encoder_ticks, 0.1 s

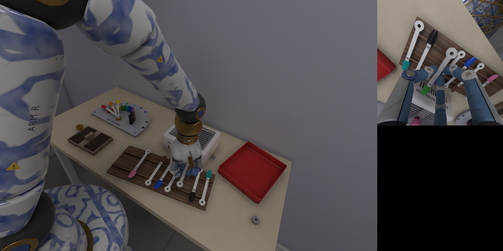R joints 1 18 -1 124 0 37 -121, 428 -11 824, 1 -1 -100, -49 87 -1, 11, tips 0 -15 147, 11 7 146, -11 7 146. Torso joints 442. Base. Camera 150 -260 1323, 57 52 -64, 72 -69 9
2059,2257,2042,3462,2045,2469,672,11,0,-15,147,11,7,146,-11,7,146,442,0,0,2048

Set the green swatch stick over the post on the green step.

2016,2209,2061,3433,2038,2547,723,0,0,-10,145,9,5,145,-8,5,145,442,0,0,2048
